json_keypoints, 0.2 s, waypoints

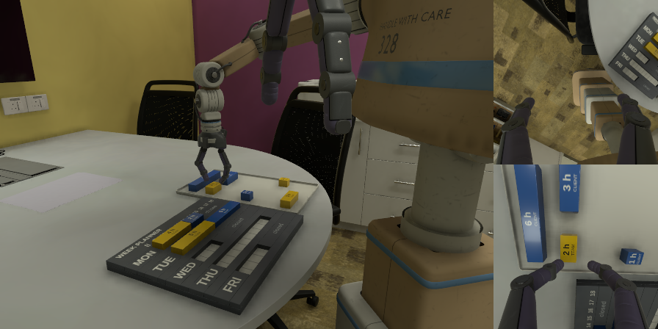R 352 -510 58, -1 0 -100, -79 62 1, 36, tips 0 -27 146, 0 26 147. L 358 197 369, 0 0 -100, 0 -100 0, 126, tips 0 75 146, 0 -74 147. Base. Camera 454 455 399, -20 -93 -30, -98 21 -1
{"right": {"points": [352.9, -510.4, 177.6, 374.3, -527.5, 57.4, 329.9, -492.6, 57.9], "thumb": [0.0, -26.8, 146.1], "index": [0.0, 26.3, 146.7]}, "left": {"points": [358.8, 196.7, 489.4, 358.5, 123.6, 369.4, 358.3, 269.7, 369.4], "thumb": [0.0, 74.6, 146.0], "index": [0.0, -74.0, 146.6]}, "base": [0.0, 0.0, 0.000]}

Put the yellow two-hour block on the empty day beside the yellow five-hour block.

{"right": {"points": [352.4, -528.2, 177.3, 374.2, -545.8, 57.3, 329.6, -510.8, 57.4], "thumb": [0.0, -26.2, 146.1], "index": [0.0, 26.0, 146.7]}, "left": {"points": [358.7, 196.9, 489.4, 358.5, 123.8, 369.4, 358.3, 269.9, 369.3]}}
